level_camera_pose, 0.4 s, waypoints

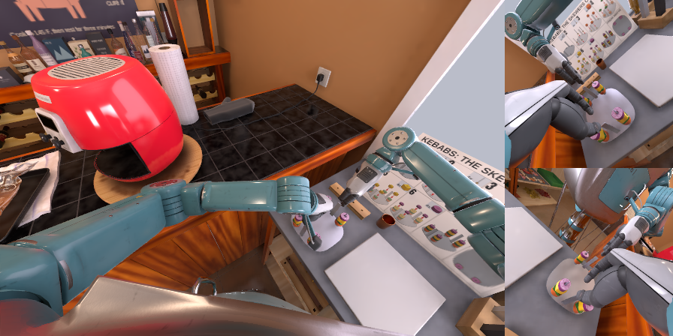R 313 486 282, 0 100 -1, -86 0 -50, 10, tips 15 29 124, 16 65 125, 6 44 74. L 177 481 217, 0 100 0, -87 0 -50, 10, tips 15 -29 124, 15 -64 125, 6 -44 75. Base. Head 9 49. Camera 622, 0 75 66, 100 0 0
R578621320500600499414500450010t500500500i500500500m500500500 L544620304500600500413500450010t500500500i500500500m500500500 B500500500 E500500

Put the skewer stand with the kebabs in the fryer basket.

R577631324500600500414500450010t499500500i499500500m500500499 L544631304500600500414500449010
